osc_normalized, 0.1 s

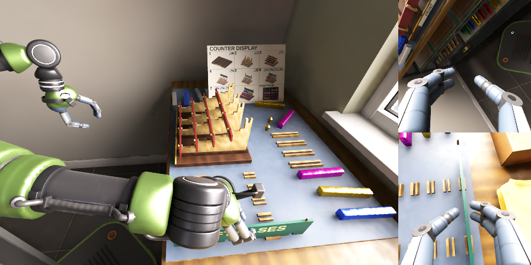R 350 -468 90, 30 -40 -86, -73 -68 6, 18, tips 0 -18 145, 12 18 147, -12 17 147. L 303 141 135, 42 -11 -90, -91 -2 -42, 36, tips 0 27 146, 12 -26 147, -12 -26 147. Base. Camera 137 -508 523, 60 49 -64, 64 -77 1

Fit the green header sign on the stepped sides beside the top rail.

[-0.004, 0.000, -0.032, 0.000, 0.000, 0.000, 0.70, 0.000, 0.000, 0.000, 0.000, 0.000, 0.000, 0.000, 0.000, 0.000, 0.000, 0.000, 0.000, 0.000, 0.000, 0.000, 0.43, 0.000, 0.000, 0.000, 0.000, 0.000, 0.000, 0.000, 0.000, 0.000, 0.000, 0.000, 0.000]
